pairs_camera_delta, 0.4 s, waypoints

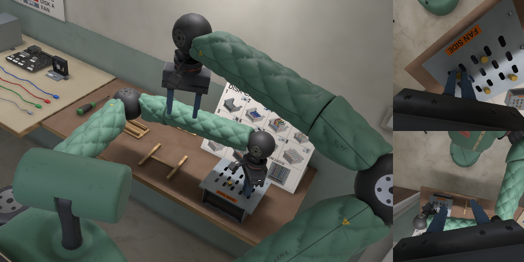R -36 -52 959, -13 78 61, -99 -16 0, 54. L 174 205 1307, -13 78 61, -17 -63 76, 13. Base. Camera 1034, 13 -78 -61

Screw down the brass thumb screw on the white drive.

R: position x=+0 y=+0 z=+0 rotation rx=+0.0 ry=+0.0 rz=+0.1 | L: position x=+0 y=+0 z=-1 rotation rx=-6.6 ry=+40.2 rz=+31.3 grip=-13 | base forward=+0 left=+0 turn_left=+0.0
